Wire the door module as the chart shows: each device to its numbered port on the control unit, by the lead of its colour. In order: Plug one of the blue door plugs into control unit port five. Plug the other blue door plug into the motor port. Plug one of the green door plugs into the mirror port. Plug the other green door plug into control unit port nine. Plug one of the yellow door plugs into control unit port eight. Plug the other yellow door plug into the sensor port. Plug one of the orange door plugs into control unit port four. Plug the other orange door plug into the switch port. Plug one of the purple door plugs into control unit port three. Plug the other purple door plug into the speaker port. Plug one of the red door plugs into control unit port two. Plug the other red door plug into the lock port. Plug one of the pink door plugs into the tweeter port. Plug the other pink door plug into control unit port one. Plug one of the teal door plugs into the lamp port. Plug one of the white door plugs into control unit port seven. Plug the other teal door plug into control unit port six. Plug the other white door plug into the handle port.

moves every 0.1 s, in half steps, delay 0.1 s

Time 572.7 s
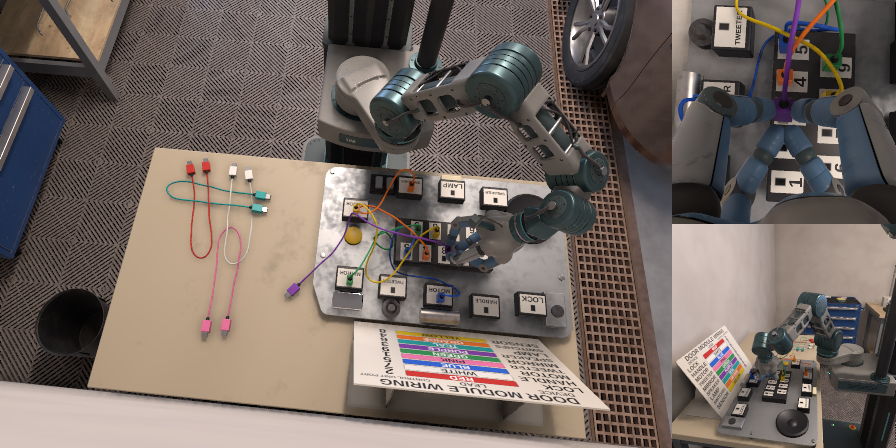C568 R568744333444583502562540567015t500477657i522500656m500511651r489500651e573658377

R499524502500498507500t499510496i484495492
R502522501t499510496i484495492
R500518500t499510495i485495492
R498514499t499510495i485495492
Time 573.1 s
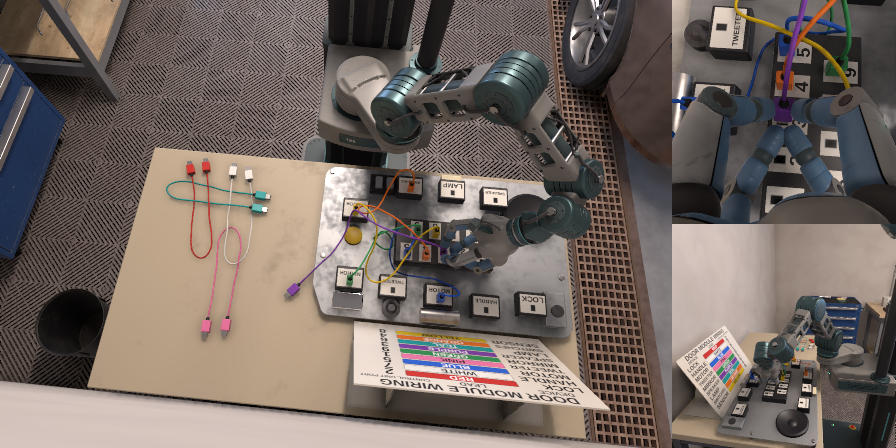C568 R567748333441581501559542569015t500477657i522500656m500511651r489500651e575660377

R500510500i485495492
R500508500t499510496i485495492
R500506500t499510496i485495492
R500506500t499510496i485495493r503500499
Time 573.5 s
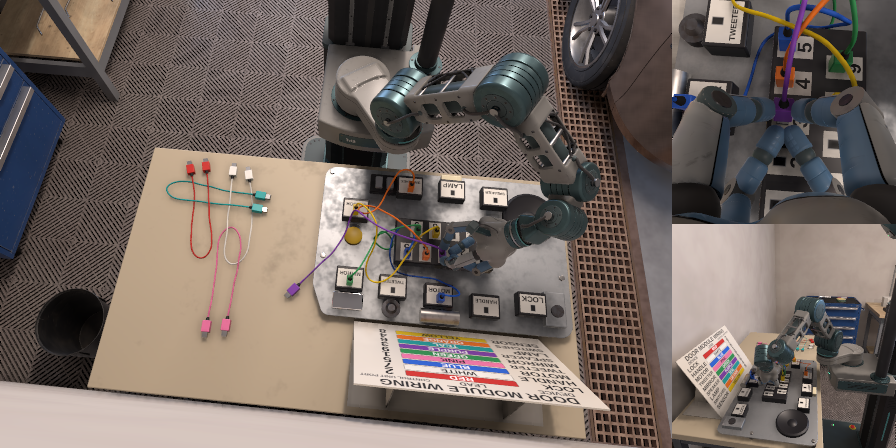C568 R567751333441581501559543568015t500477656i522500655m500511651r489500651e575661376

R501504498500500493500t499510496i485495493
R503502499500500483500t499510496i485495493
R503500499501498474500t499510496i485495493r503500498
R503496499502498470500t499510496i485495493
